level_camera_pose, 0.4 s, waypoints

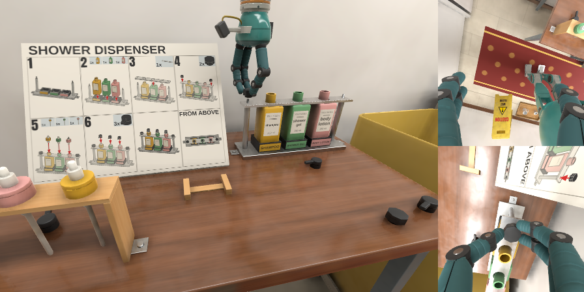R 70 92 479, -1 100 1, -45 -1 89, 18, tips 0 -18 145, 12 16 146, -12 18 146. L -445 -87 -54, 0 100 0, 89 0 45, 126, tips 0 75 145, 12 -74 147, -12 -74 147. Base. Head -27 27. Camera 264, 0 45 89, 100 0 0
R517523370499600501455499589018t500500500i500500500m500500500 L389478236500600500589500545126t500500500i500500500m500500500 B500500500 E500500

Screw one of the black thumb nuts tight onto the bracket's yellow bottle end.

R517525370499600501455499589003t500515494i500488496m500489496
